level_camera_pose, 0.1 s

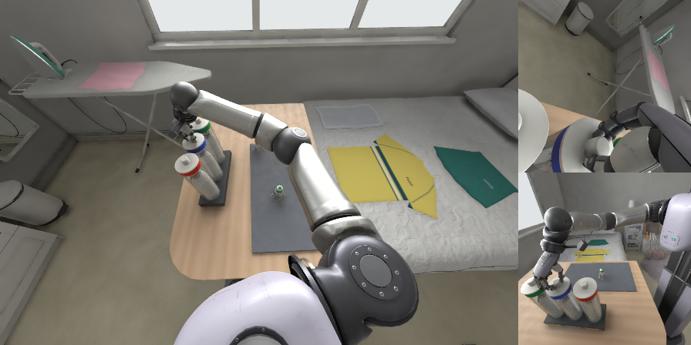R -243 452 431, 17 99 0, -83 15 54, 17, tips 12 23 104, 19 51 105, 6 53 104, -8 36 47. Base. Head -21 57. Camera 735, 0 84 54, 100 0 0
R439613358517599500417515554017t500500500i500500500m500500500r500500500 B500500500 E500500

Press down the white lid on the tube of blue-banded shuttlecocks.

R438614358519598499417516553002t503521493i499493498m500492497
